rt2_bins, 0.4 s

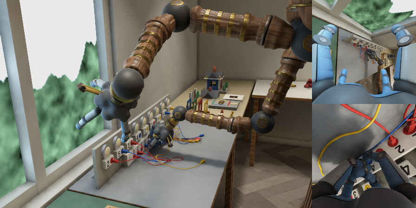R 816 -132 31, 64 0 -77, 77 0 64, 0, tips 0 18 153, 10 -4 173, 0 -23 110, -10 -3 173. L 704 455 439, 61 -61 -51, 56 -13 82, 195, tips 0 110 179, 110 0 179, 0 -110 179, -110 0 179. Base. Camera 186 1275 747, 37 -88 -29, -93 -38 -3

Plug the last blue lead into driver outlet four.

0 128 128 128 128 128 128 255 128 128 127 150 125 138 128 128 128 107 126 137 128 128 128 128 128 128 0 128 128 128 128 128 128 128 128 128 128 128 128 128 128 128
